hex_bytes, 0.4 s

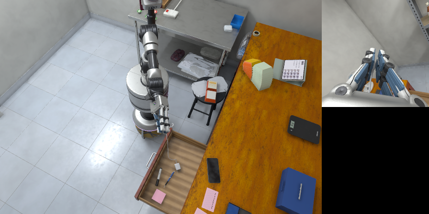R 15 914 440, 15 -1 -99, -60 79 -10, 10. Camera 2299, 0 85 52, 100 0 0

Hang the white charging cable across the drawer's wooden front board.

A27C126586338D17D5FF8
